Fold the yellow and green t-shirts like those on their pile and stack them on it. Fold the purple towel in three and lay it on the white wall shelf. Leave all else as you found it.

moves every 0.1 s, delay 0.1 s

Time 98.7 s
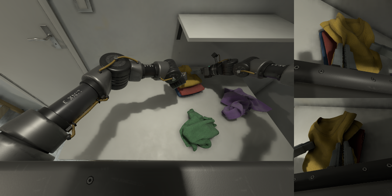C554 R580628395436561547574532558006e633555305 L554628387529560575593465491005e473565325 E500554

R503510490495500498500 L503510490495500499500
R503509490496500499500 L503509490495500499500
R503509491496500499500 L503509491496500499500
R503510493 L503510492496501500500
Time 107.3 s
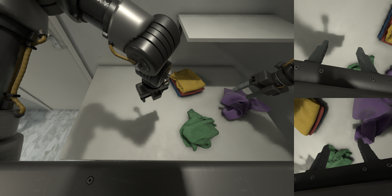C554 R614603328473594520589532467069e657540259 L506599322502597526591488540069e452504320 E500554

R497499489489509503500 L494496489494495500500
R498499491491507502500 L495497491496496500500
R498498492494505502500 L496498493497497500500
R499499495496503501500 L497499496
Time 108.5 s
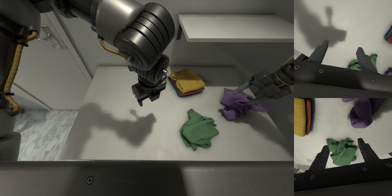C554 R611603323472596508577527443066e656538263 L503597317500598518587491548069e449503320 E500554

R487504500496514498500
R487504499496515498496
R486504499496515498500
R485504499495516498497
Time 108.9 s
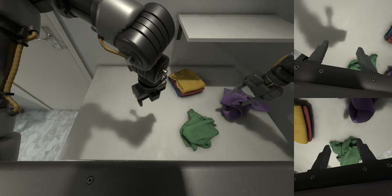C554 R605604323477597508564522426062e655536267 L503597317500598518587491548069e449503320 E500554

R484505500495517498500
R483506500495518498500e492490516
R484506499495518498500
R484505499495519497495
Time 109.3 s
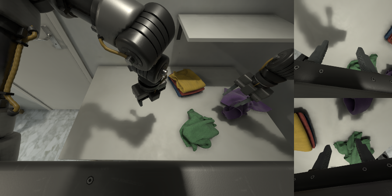C554 R599607323482598506544514411059e652533273 L503597317500598518587491548069e449503320 E500554

R484506499495519497500
R484506499495518498500
R485507499496518498500
R485506499497518498496
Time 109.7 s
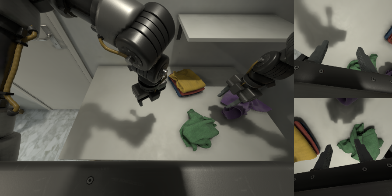C554 R593609323487599504519506402054e647531282 L503597317500598518587491548069e449503320 E500554

R487507498497518498500
R488507499497517498500
R489508498498517498500
R489509498498518498496
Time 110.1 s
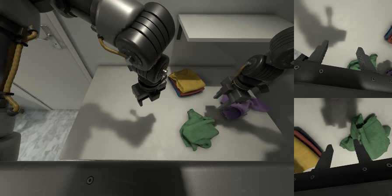C554 R587613322491600503494502400050e643530288 L503597317500598518587491548069e449503320 E500554

R489510497499518498500e488499515
R489512497498519498500e487498516
R489513497498519498500
R489513497498519498500
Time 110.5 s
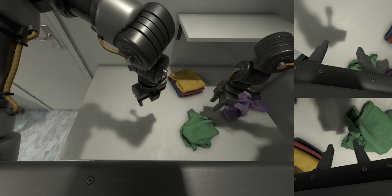C554 R583617321495600502468500405046e639530295 L503597317500598518587491548069e449503320 E500554

R490513496499518498500
R491513497499517498497
R491512497499516498500
R492510497499514498496
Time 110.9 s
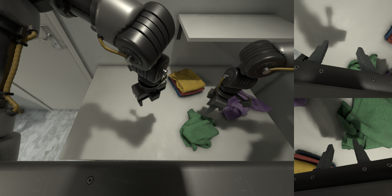C554 R579623320498600501445500416043e634532301 L503596317500598518587491548069e449503320 E500554

R494508497499512498500
R496506498499509499500
R497503499
hold
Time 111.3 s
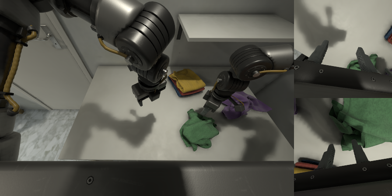C554 R577625319500600500435500424042e631533304 L503597317500598518587491548069e449503320 E500554

R500500500500500500500
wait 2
R498509501
R495519501
R494526502
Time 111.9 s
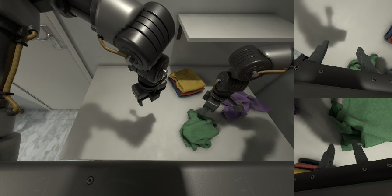C554 R577628319500600500435500424042e630536306 L503596317500598518587491548069e449503320 E500554

R495527503e493516510
R496523501
R498518500
R499513500
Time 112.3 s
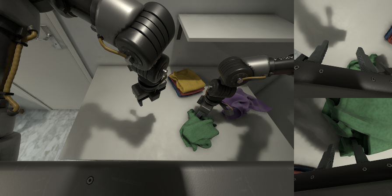C554 R575638320500600500435500424042e627542309 L503597317500598518587491548069e449503320 E500554

R500511500
R500509500
R500508500
R500507500
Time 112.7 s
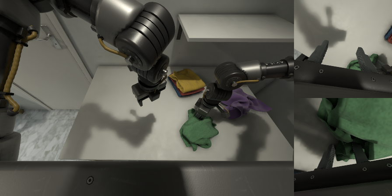C554 R575642320500600500435500424042e627545310 L503597317500598518587491548069e449503320 E500554

R500507500
hold
R501506500
hold
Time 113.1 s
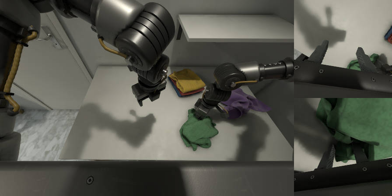C554 R574643320499600499435499424042e628545310 L503597317500598518587491548069e450503320 E500554

hold
hold
R500506499501501499494
R500506499501501499490
R500506499
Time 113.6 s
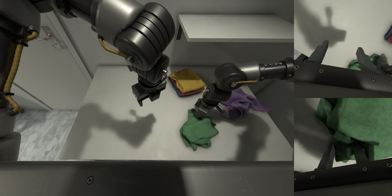C554 R574643320499600500435499424040e628545310 L503597317500598518587491548069e450503320 E500554

R499506499500500499490
R501506500501500499493
R501506500501500499490 L501501501499500500500
R501506500
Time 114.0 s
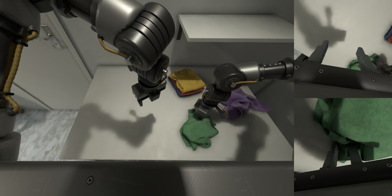C554 R574643320499600499435499424021e627546311 L503597317500598517587491548069e450504320 E500554

R501506500501500499493
R501506499
R501506500501500499495
R501506500
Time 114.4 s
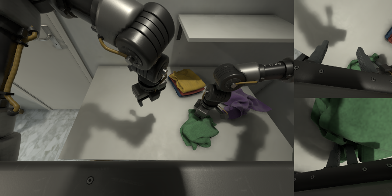C554 R573643319499600500435499424011e627546311 L503597317500598517587491548069e450504320 E500554

R501506500500500499496
hold
R501506499
hold
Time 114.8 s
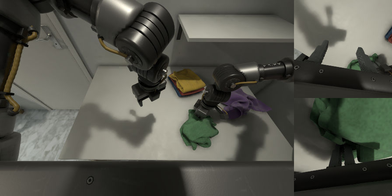C554 R573643319499600500435499424007e627546311 L503597317500599517587491548069e450504320 E500554

R500506499
hold
hold
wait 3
R501495500501500500500 L495499504499502498500
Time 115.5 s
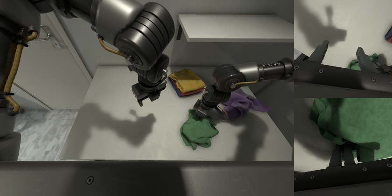C554 R573643319499600500435500424007e626546311 L503597317500599517587491548069e449504320 E500554

R501484502501499501500 L489499508499505496500
R500472505502498502500 L483498511498507494500
R500463506502497503495e512473486 L480497511497508493500
R500457506503497504500e511471483 L478497512497509493500
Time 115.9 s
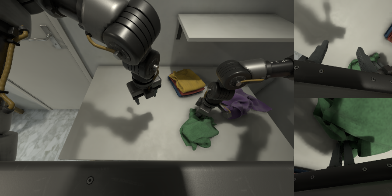C554 R573635319497600502436500423006e629538307 L498596320507599515590487542069e435506322 E500554

R500456505503497504500e513472481 L478497512497510493500
R500456505502497504500e513473480 L478497513498510492500
R500456505502496505500 L478497512500510492500
R498458503503496505500 L478497511501510492500
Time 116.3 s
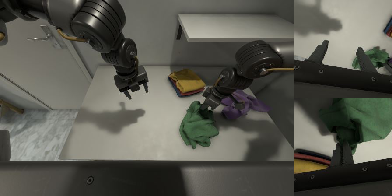C554 R573614322490599506440499420004e635527298 L488595326521597509593477527069e414511322 E500554

R496460501504496505500 L480495509503510492500e457509490
R494461501504496505500 L481494508504511492500e458508487
R492460502504495505500 L480493508505512492500
R488460503504494506500 L480493509506512492500
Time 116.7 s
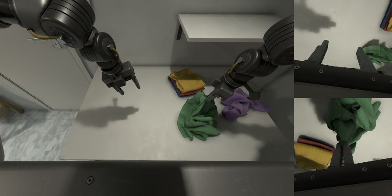C554 R571600323483598510445499417004e638521291 L481593329532594509593467513069e396515317 E500554

R485460504504494506500 L479492509507513492500
R483461505505493507500 L480491508508514491500
R482461505506493507500e500485489 L480491508508515491500
R480462505505494507500 L482491507509515492500
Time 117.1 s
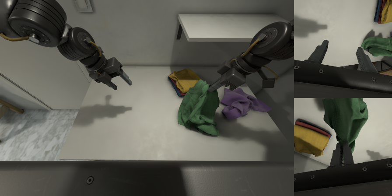C554 R566583324473595515453501412004e639515286 L473589333545588511589455492069e380521309 E500554

R479462505505494507500 L482490507509515492500
R478463505505494508500 L483490507510515492500
R478464506505495508500 L485490506510515493500
R478465506505496508500 L487491505510514493500
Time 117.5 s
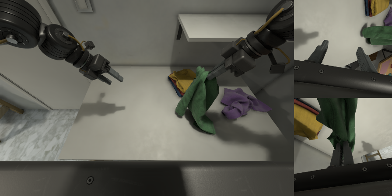C554 R556566327461590520460503408004e638510284 L465585336558580512578449464069e368527301 E500554

R479467505505496507500e496490498 L488492505510513494500
R479469505504497508500e496490497 L490492504510512494500
R479471505503499508500e496492499 L491492503510512495500
R479471505503500508500 L493493502511511495500
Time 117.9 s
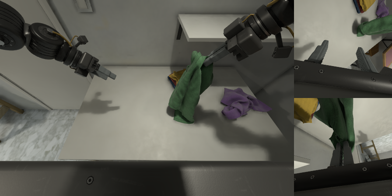C554 R548554329452585523463504407004e636507284 L461582337566574511566449446069e361532295 E500554

R478471505504499508500 L494493502512511495500
R475471505504499508500 L494493502513511494500
R473471505504500508500 L494493502515511494500
R472472506504500509500 L494493501515510493500
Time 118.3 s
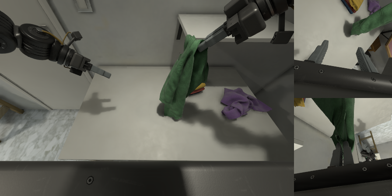C554 R537541331443577527463505407004e632503286 L458578339574565513551457425069e356536289 E500554

R473472505504500509500 L494493501515510493500
R472473505504500509500 L495493502516509493500
R473473505504500508500e489491506 L496494502516509492500
R473475505504500508500e488492506 L496494501516508492500
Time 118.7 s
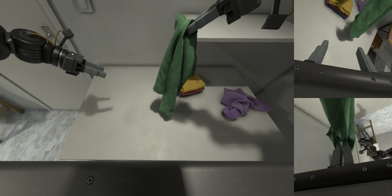C554 R527531333435569531462506408004e628501289 L456576339582556516538470412069e352541283 E500554

R474476504504500508500e489493506 L496494501515508493500
R475478504504500507500e489495507 L496494501514507494500
R477479504504499507500e489495507 L497494502513507494500
R479482504503500506500 L497496501512506494500
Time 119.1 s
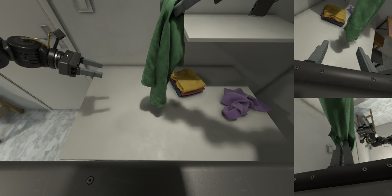C554 R516521335428561535461507408004e623498292 L454573340588544517525486404069e350545279 E500554

R482484503503500505500 L498496501510505495500
R485487502502500504500 L498497500508505496500
R489490501502500504500 L498497500507504497500
R494494501 L499498500504502498500
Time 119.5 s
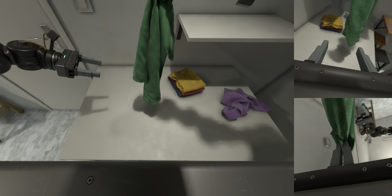C554 R509515337425555536461507408004e619496294 L453572340592536515517498401069e349547277 E500554

hold
hold
hold
hold
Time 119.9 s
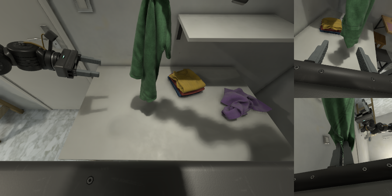C554 R508514337424553537461507408004e619496294 L453572340593534515516500401069e349547277 E500554

hold
hold
hold
hold
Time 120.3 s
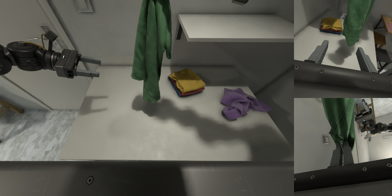C554 R508514337424553537461507408004e619496294 L453572340593534515516500401069e349547277 E500554

hold
hold
hold
hold
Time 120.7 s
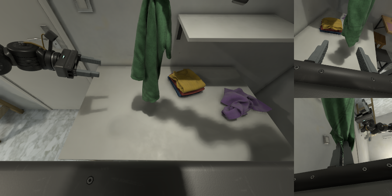C554 R508514337424553537461507408004e619496294 L453572340593534515516500401069e349547277 E500554

hold
hold
hold
hold
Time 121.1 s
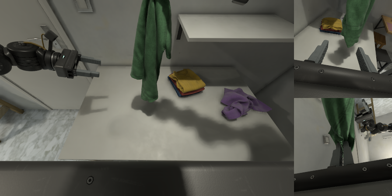C554 R508514337424553537461507408004e619496294 L453572340593534515516500401069e349547277 E500554

hold
hold
hold
hold
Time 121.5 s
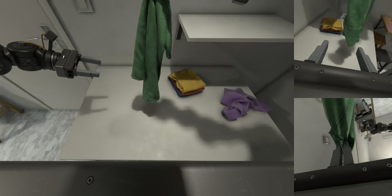C554 R508514337424553537461507408004e619496294 L453572340593534515516500401069e349547277 E500554

hold
hold
hold
hold
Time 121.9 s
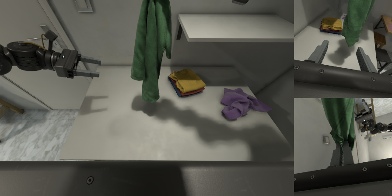C554 R508514337424553537461507408004e619496294 L453572340593534515516500401069e349547277 E500554

hold
hold
hold
hold
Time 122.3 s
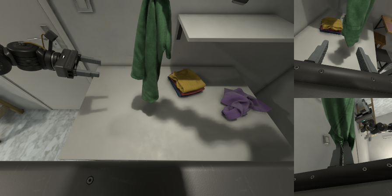C554 R508514337424553537461507408004e619496294 L453572340593534515516500401069e349547277 E500554

hold
hold
hold
hold
hold
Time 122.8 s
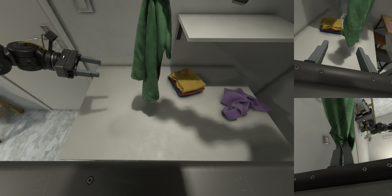C554 R508514337424553537461507408004e619496294 L453572340593534515516500401069e349547277 E500554

hold
R500499500501497500500 L500500500500500499500
R500500500502494499500
R501500500503492498500 L500499500501501498500
R500500500503492498500 L501499500501501497500
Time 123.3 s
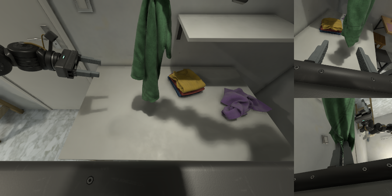C554 R508514337423553534465509407004e619497295 L453572340593533515516500401069e349548277 E500554

R500500500503491498500 L500499500500501497500
R500500500504489498500 L500499500500501497500
R500501500505488498500 L500499500501501497500
R500500500505488498500 L500499500501501497497
